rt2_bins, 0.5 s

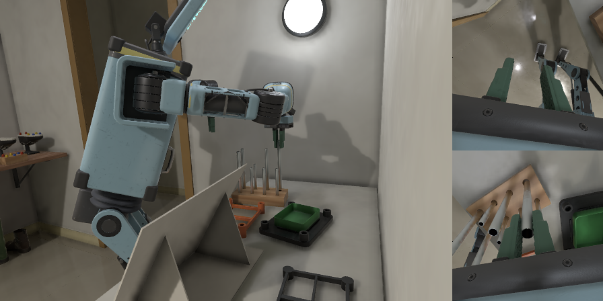R 541 -9 960, 0 0 -100, 58 -81 0, 15. L 330 310 1013, 1 1 -100, 0 -100 -1, 36. Base. Camera 28 -1061 1176, 25 95 -19, 96 -27 -6

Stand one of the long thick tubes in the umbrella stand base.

0 125 55 146 128 128 128 255 128 128 128 128 128 128 171 128 128 128
